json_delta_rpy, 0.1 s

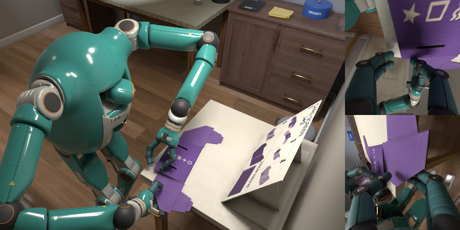R 391 -168 803, 4 79 -61, 1 -62 -79, 31, tips 0 -32 145, 12 15 146, -12 16 147. L 333 -66 835, -13 -60 -79, 99 -12 -8, 34, tips 0 25 145, 12 -26 147, -12 -26 147. Base. Camera 682 -652 1713, -32 66 -68, 90 44 0

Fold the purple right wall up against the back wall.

{"right": {"grip": 0.18, "thumb": {"thumb_x": 0.0, "thumb_y": 1.9, "thumb_z": 0.1}, "index": {"index_x": 0.0, "index_y": -1.4, "index_z": -0.2}, "middle": {"middle_x": 0.0, "middle_y": -1.6, "middle_z": -0.1}}, "left": {"grip": 0.32}}
